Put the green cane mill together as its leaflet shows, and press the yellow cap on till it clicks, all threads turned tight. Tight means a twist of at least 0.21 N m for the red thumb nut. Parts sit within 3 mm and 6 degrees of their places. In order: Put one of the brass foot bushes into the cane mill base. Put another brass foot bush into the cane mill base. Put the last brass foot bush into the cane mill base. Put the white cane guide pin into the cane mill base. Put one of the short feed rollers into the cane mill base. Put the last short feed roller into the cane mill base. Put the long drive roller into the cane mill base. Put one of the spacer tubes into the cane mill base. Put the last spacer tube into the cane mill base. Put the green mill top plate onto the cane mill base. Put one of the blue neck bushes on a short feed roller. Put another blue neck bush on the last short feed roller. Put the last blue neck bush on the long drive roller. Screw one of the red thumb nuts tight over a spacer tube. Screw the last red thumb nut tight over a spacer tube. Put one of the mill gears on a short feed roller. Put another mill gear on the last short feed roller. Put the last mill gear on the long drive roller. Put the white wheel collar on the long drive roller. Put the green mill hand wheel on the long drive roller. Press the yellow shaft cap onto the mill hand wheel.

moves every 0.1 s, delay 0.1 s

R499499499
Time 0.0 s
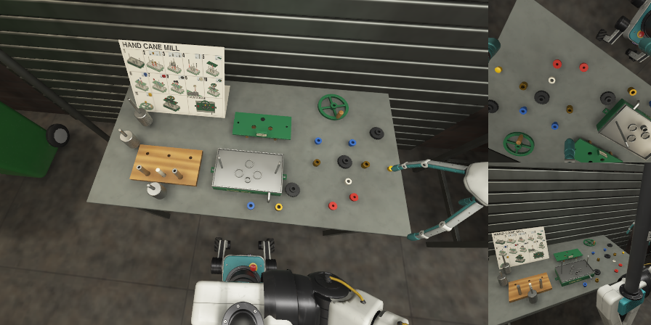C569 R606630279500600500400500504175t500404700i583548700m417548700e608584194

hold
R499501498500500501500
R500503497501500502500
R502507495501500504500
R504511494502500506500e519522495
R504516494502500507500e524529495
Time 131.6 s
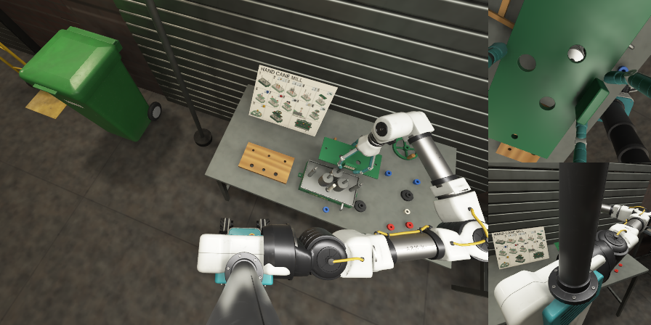C569 R612719338499600499462498407108t500414699i531537701m471537701e641650256

R484498463
R488502473
R491505482
R495509490
R497511495
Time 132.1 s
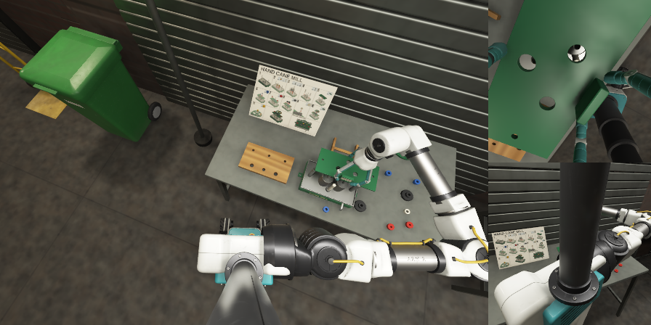C569 R607721327499600498462498407108t500414699i531537701m471537701e641653246

R498515498
R499518498
R499521498
R499523499t499557501e499505496
R498522499
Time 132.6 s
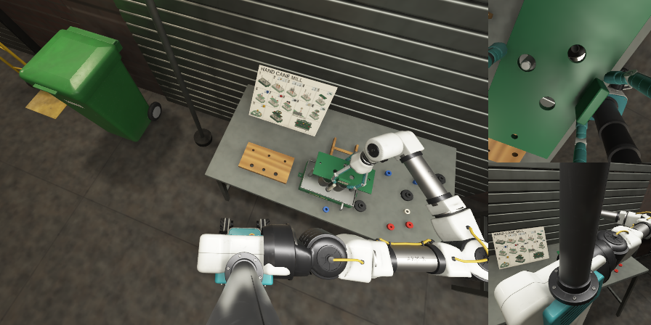C569 R607729326499600498463497407108t500414699i531537701m471537701e641653245

R498519499
R498515499
R498511499
R499506499
hold
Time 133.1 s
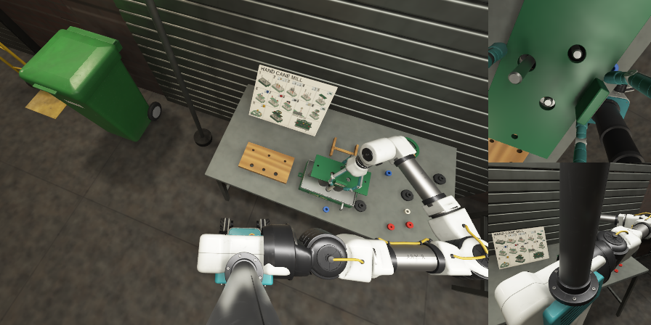C569 R607737326499600498463497407108t500414699i531537701m471537701e641654245

hold
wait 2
R498496498
R497497498502501499500
R497499497
R497501498
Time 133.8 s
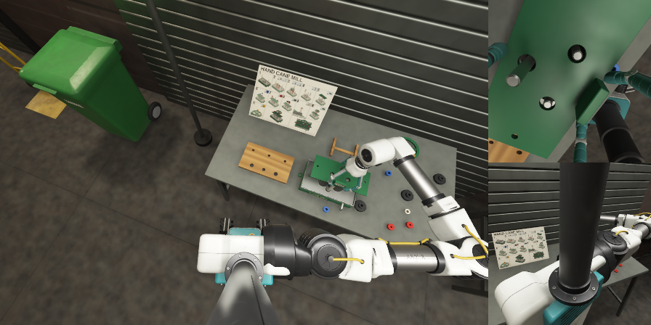C569 R607738326499600498462498407108t500414699i531537701m471537701e641654245

R498502498t499557502i501456496m500453495
R499503499t499557502
R499504499t499557502
R499504499t499557502
R499503499t499557502
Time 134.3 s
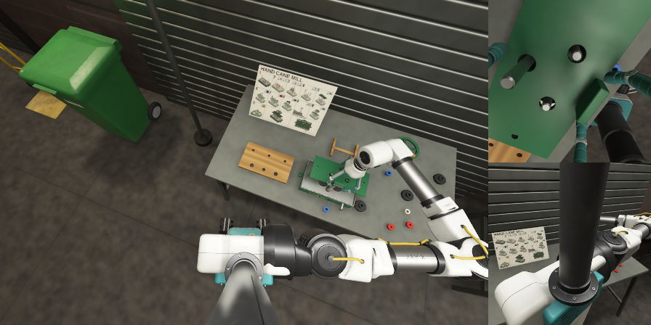C569 R607740325499600499462499408108t500414699i531537701m471537701e641654245

R499503499t499557502
R498503499t499557502
R498504499t499557502
R498504499t499557502
R498504499t499557502
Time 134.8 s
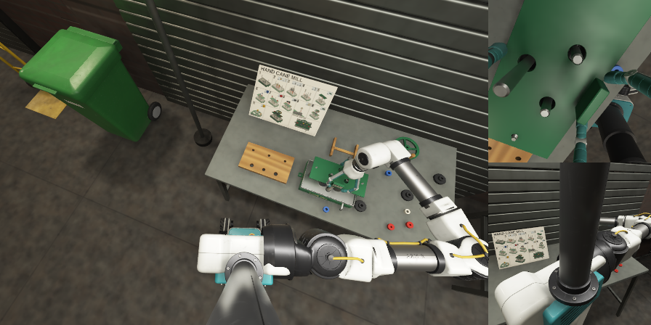C569 R607743325499600499462499408108t500414699i531537701m471537701e641654245

R498503498t499557502
R498503499t499557502
R499502499t499557502
Rt499557502
Rt499557502
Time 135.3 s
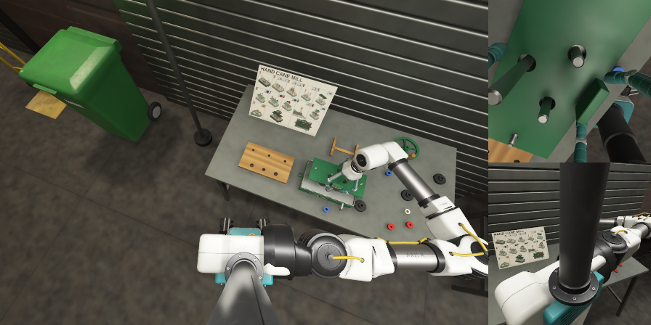C569 R607746325499600499462499408108t500414699i531537701m471537701e641654246

Rt499557502
Rt499557502
Rt499557502
R498498499500500500500t498532504i498469498m503465497
Rt499514503i498493500m503492500
Rt500500501i500501500m500501500
R499498500t500501501i501503500m499502500
Rt500499500i502501500m497501500
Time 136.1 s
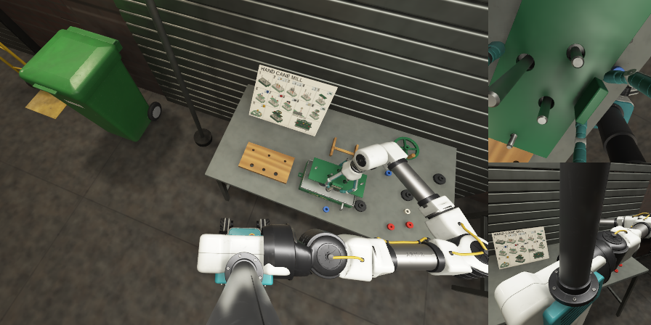C569 R607746326499600499462499408109t500411698i531537701m471537701e641654247

Rt500499500i503500500m496500500
Rt500496500i508500500m491500500
Rt500494501i522500499m480504499
Rt500494501i529502499m468501498
Ri527508498m467504498
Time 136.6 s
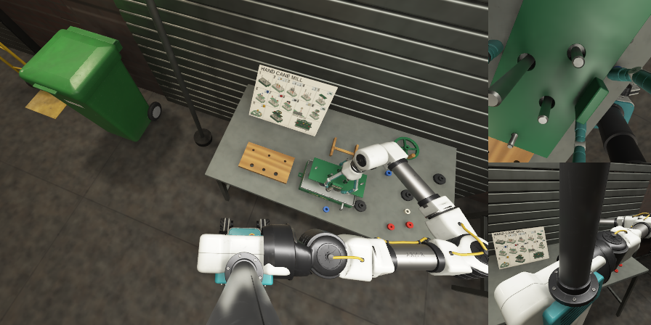C569 R607746326499600499462499408124t500406699i541538701m461539701e641654246

Rt500504500i528508499m470505499
Rt500501500i517504500m479508500
Ri514503500
Ri506502500
hold
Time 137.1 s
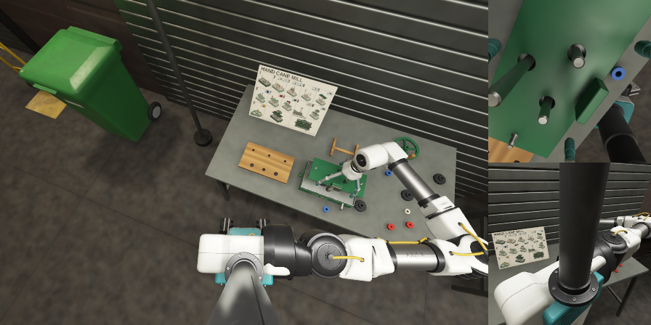C569 R607746326499600499462499408175t500404699i581547700m417548699e641654246

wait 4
R499489499
R499477499
R499460499
R498448499500499500500t500503500i497498500m502498500
R498445500500494500500t500508500i493496500m507496500
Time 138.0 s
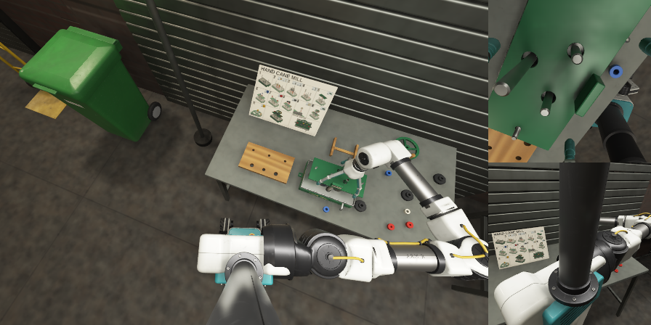C569 R607740326499600499462499408175t500404699i584548700m417548700e641654245

R497450501500488500500t500512500i490494500m510494500
R495458505500482500500t500512500i491495500m510495500
R492466509499478500500t500512500i491495500m510494500
R488473515499476500500t500511500i491495500m510494500
R485480520500475500500t500511500i491495500m510494500
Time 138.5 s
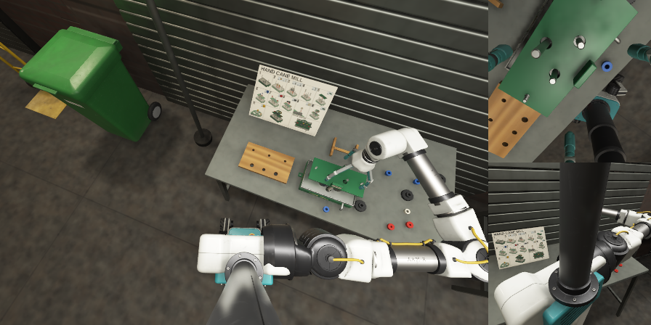C569 R606721327499600499478499402148t500420700i571541700m430540700e641652246

R482487523500475500500t500511500i491495500m510494500
R480492523500475500500t500511500i491495500m510494500
R478497523500475500500t500511500i491495500m510494500e496490531
R476499523501475500500t500512500i491495500m510494500
R475502522501475500500t500512500i491494500m510494500
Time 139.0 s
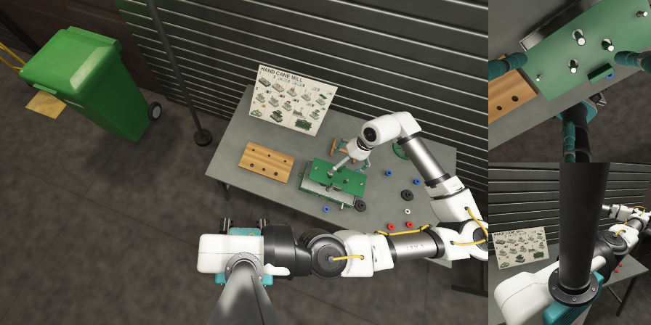C569 R600716336499600498513498401113t500438700i556533700m446531700e641649259

R474503520501475500500t500512500i491494500m510494500
R473504519500475500500t500512500i490494500m510494500e493489528
R472504518501475500500t500512500i490494500m510494500
R472504516501475500500t500512500i490494500m511494500
R471504514501476500500t500512500i489494500m511494500
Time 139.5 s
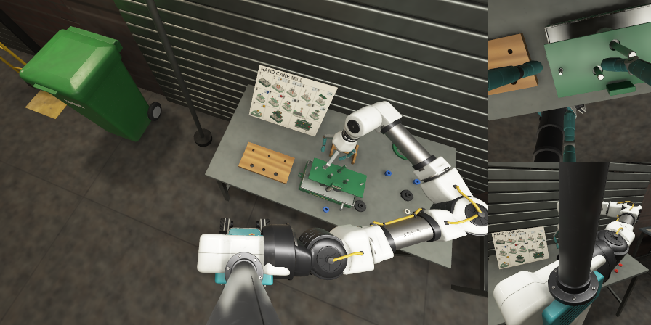C569 R590718345500600499547499412076t500458700i542524700m462522700e639645272

R470505512500476500500t500511500i489494500m511494500
R469505511500476500500t500506500i489494500m505497500
R468505509500475500500t500503500i495497500m504498500
R467504507501475500500
R467504505501475501500t500506498i494497498m508496498
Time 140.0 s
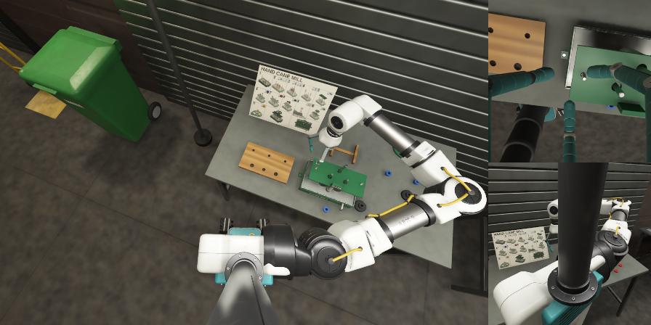C569 R578721351501600499575499433046t500472700i526515700m474515700e635642284

R466504503501475501500t500501500i497499500m501499500
R467504501500475501500t500499500i498499500
R466504500500475500500
R466504498500475500500m499501500e489496520
R466504497500475500500
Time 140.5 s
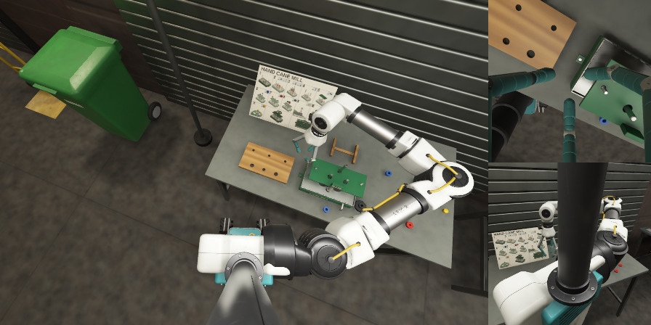C569 R565723353500600499593499464041t500473699i523514700m477513700e630641295

R467504495500475500500
R467504493500475500500
R468504492501475501500
R468504490500475501500
R468504488500476501500
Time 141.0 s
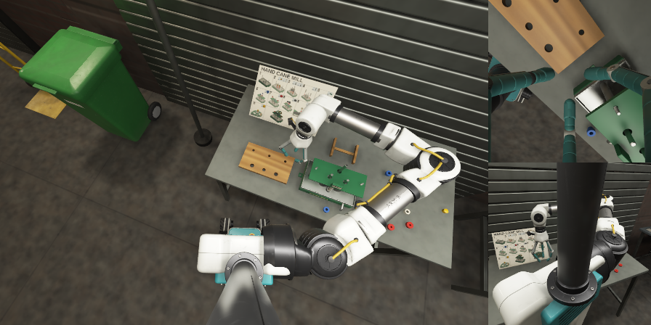C569 R552725351501600500600499499041t500473699i523513700m477514699e625640304

R469504487500476500500
R469504486500475500500e487499516
R470504485500475500500e488499515
R471504483500475500500e488498514
R471505482500475501500
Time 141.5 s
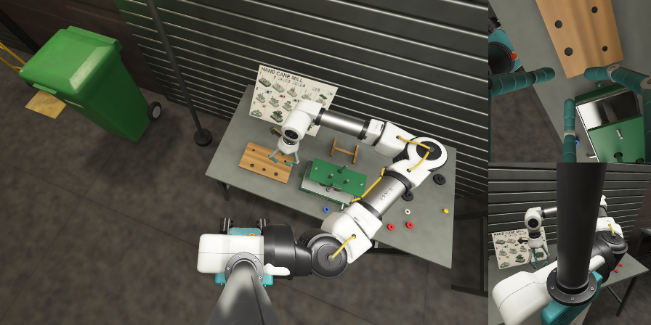C569 R540727347501600500594499534041t500473699i523514700m477514699e619640312

R472505480500475501500
R473505480500475501500
R473505479500475500500
R474505478500476500500
R476505478500477500500
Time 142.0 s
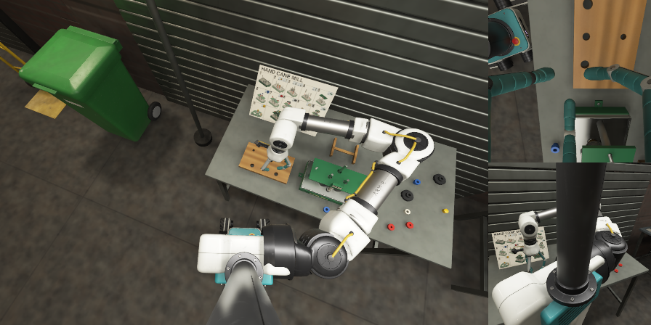C569 R529729339500600500577500564041t500473699i523514700m477514699e613640319

R479504480500479500500
R485502485500485500500
hold
hold
R499500498
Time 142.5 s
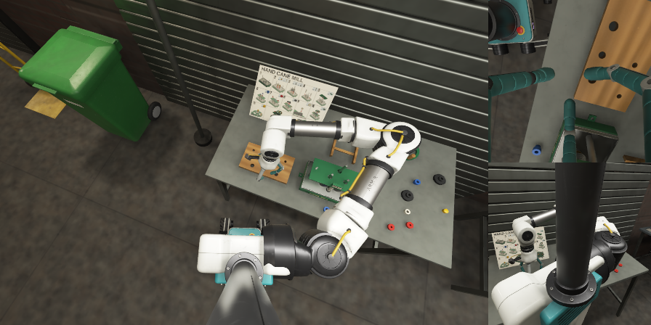C569 R522731333500600500557500582041t500473699i523513700m477514699e607641324

hold
hold
R499499499
hold
R499499499
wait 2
B499498500
B497492500
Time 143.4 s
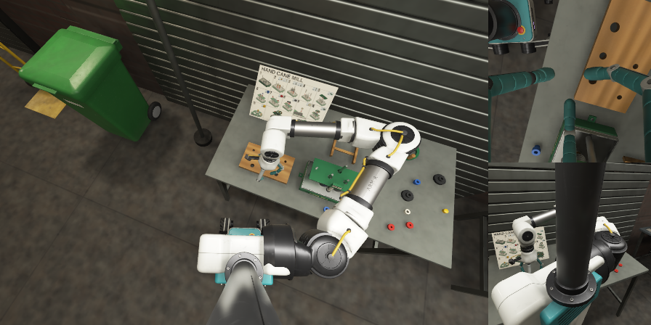C569 R522731332500600500557500582041t500473699i523514700m477514699e607641324

B493481500
B489470500
B485460500
R506500498 B482452501
B480445501
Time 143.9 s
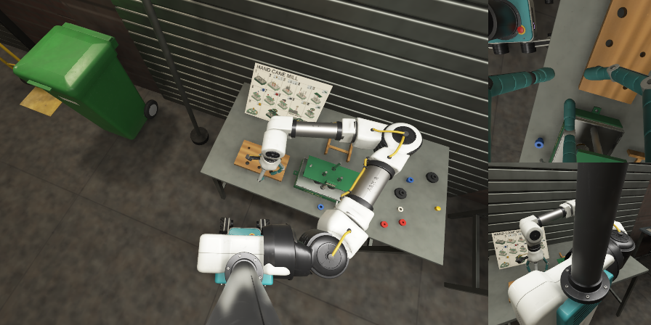C569 R525731332501600500557500582041t500473699i523513700m477514699e613641323

B478441500
B477438500
B476436500
B476435500
B476436500
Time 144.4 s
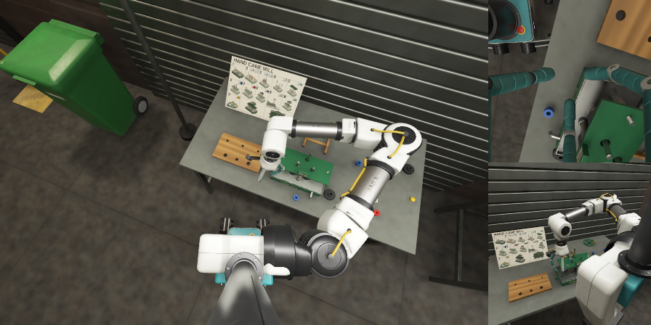C569 R523731332500600500557500582041t500473699i523513700m477514699e609641323

B477439501
B479444501
B481450500
B484458500
B488466500
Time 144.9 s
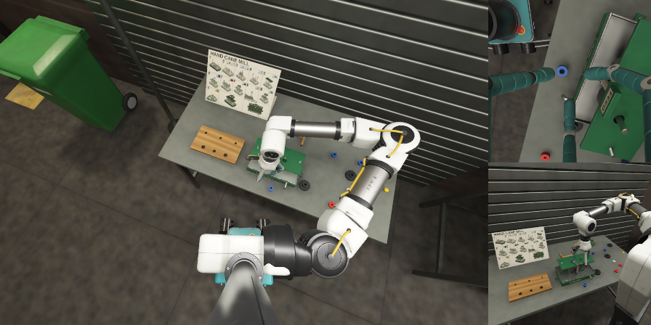C569 R521731333500600500557500582041t500473699i523514700m477514699e606641324

B492476500
B495487500
hold
hold
hold
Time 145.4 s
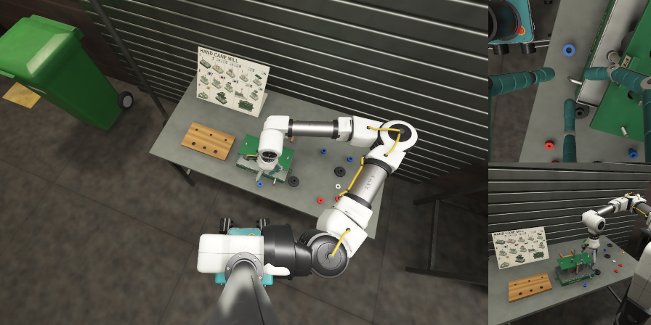C569 R518731333500600500557500582041t500473699i523514700m477514699e602641326

hold
hold
hold
hold
hold
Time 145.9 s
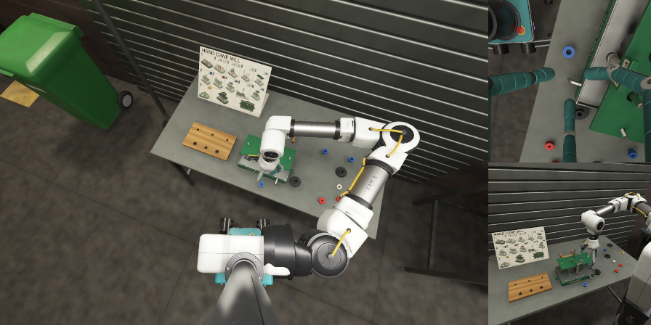C569 R522731333500600500557500582041t500473699i523513700m477514699e608641324

hold
hold
R499491499
R499487499
R498500499
R497523499
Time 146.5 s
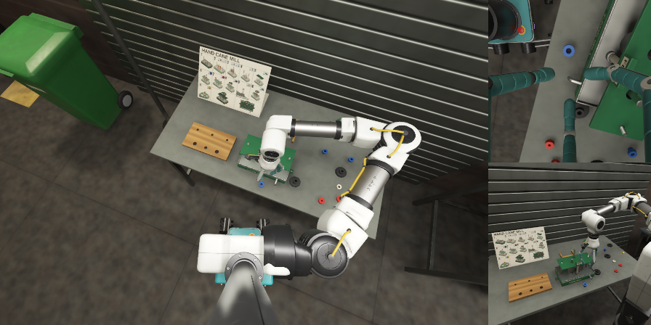C569 R522730332500600500557500582041t500473699i523514700m477514699e608640324

R497545499
R497556499
R497561499e496532505
R497561498e495530505
R497558498
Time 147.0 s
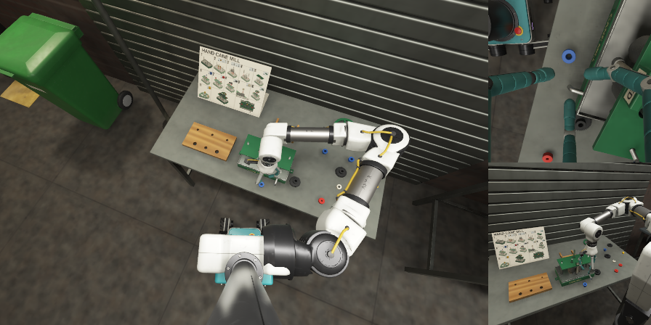C569 R521746333500600499557500582041t500473699i523514700m477514699e605649326

R497554498
R498544499
R498534499
R498520499
hold
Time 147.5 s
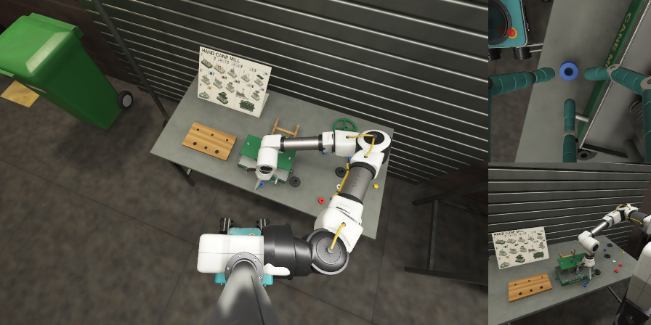C569 R520767332500600499557500582041t500473699i523513700m477514699e602661328

hold
hold
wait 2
R500499499
hold
hold
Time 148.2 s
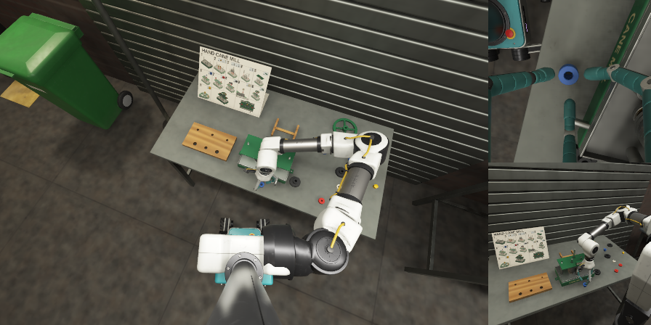C569 R521770332500600500557500582041t500473699i523514700m477514699e602662328

hold
hold
R499506499500499500500
R499513498
R499520497
R499521498
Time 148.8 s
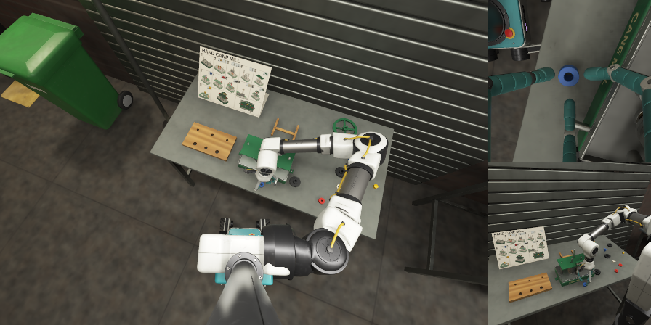C569 R521772332500600500556500583041t500473699i523514700m477514699e601663328

R499519498
R499515499
hold
hold
R499500499
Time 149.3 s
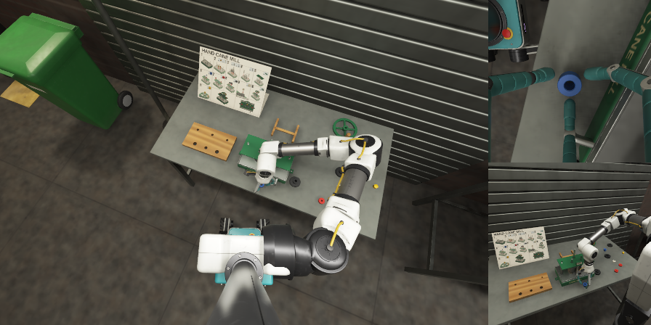C569 R521779332500600500556500583041t500473699i523513700m477514699e600668328

Rt500503500i497498500m502499500
Rt500505500i495497500m504497500
hold
Rt500505500i495497500m504498500
Rt500505500i495497500m504498500
Rt500505500m504498500
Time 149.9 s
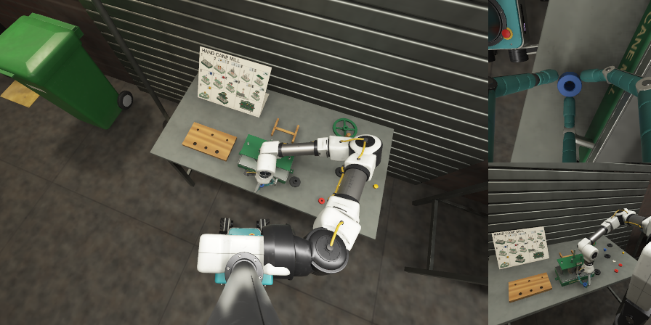C569 R521779332500600500556500583030t500478699i518510700m481511699e600668328

Rt500499500i499500500m504498500
Rt500504499i493496498m506497498
Rt500510497i487492495m512493496
hold
Rt500510497
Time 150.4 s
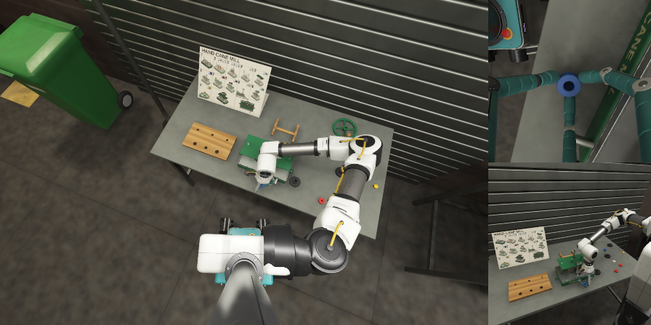C569 R521779332500600500556500583025t500481699i516509700m483510700e600668328

Rm512494496
hold
Ri487492495m512493495
hold
Rt500510497m513492495
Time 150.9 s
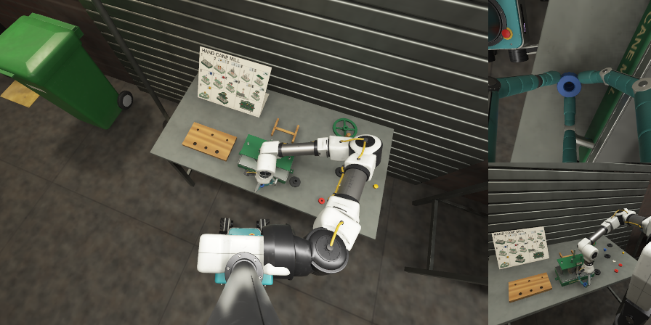C569 R521779332500600500556500583024t500481699i515509699m483510699e600668328

hold
R499494499i487491495
R499485499501501500500
R499470500501502500500
R499456500500504500500e512474497
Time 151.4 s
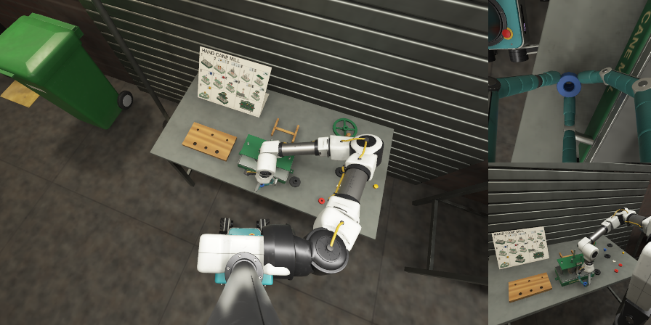C569 R521777332500600500556500583024t500481699i515509699m483509699e600667328

R499444502500506500500e513468496
R499436504500507500500e512464495
R498431507500507500500e510464494
R498430510499507500500e510464494
R497431517499508500500t500512496i485490494m515492495e507464494
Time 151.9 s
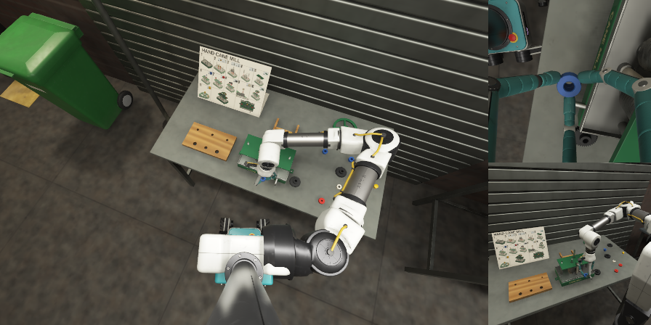C569 R521753334499600501563500577024t500481699i515509699m483509699e604654327

R497434523500508500500t500513496i483489493m516491494
R497440533500508500500m517491494
R498450544500507499500
R499464553500507499500
R500479558500507500500
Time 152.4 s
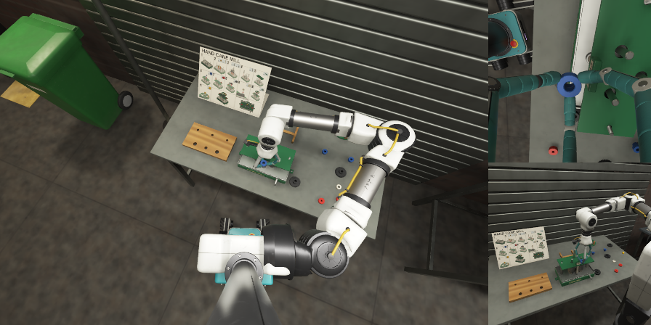C569 R520729347500600501571500570024t500482699i515509699m484510699e605642326

R501494552500506500500
R501506539500505500500
R501511524501504500500
R500509511
hold
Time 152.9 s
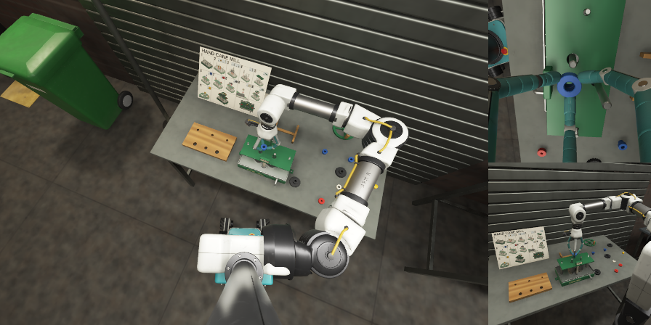C569 R521728364500600500576500565024t500482699i515509699m484510699e601642328

hold
hold
R496501500
R493503502500500499500
R490506503
R490507503
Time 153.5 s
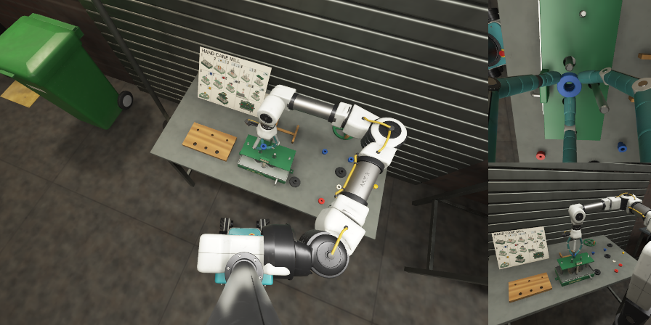C569 R520730365500600501577500564024t500482699i515509699m484510699e601643329

R492509501m516490494
R495510500e497504502
R497510499e498502501
R498508499e500502500
hold
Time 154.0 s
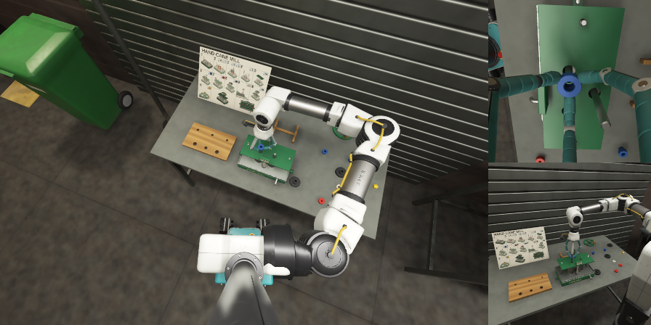C569 R518733366500600500577500564024t500482699i515509699m483510699e598644331

hold
hold
hold
R499504499499500500500
R500509499
R500514499
